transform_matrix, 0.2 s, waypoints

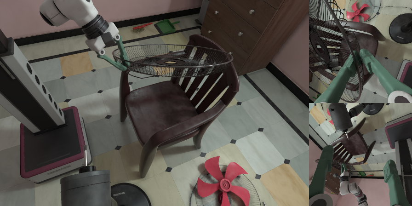R 527 54 1222, -9 40 -91, -68 -69 -24, 100. L 282 478 984, 31 41 -86, 47 -85 -24, 1. Camera 696 385 1379, -51 27 -82, 39 92 6
right matrix: 0.725 -0.683 -0.092 0.527 -0.600 -0.691 0.402 0.054 -0.338 -0.236 -0.911 1.222; gripper: 0.100
left matrix: 0.825 0.473 0.310 0.282 0.331 -0.848 0.414 0.478 0.459 -0.239 -0.856 0.984; gripper: 0.001

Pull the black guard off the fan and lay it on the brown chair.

right matrix: 0.725 -0.683 -0.090 0.527 -0.600 -0.691 0.404 0.053 -0.338 -0.238 -0.910 1.223
left matrix: 0.873 0.377 0.309 0.231 0.166 -0.826 0.538 0.485 0.458 -0.419 -0.784 0.969; gripper: 0.000
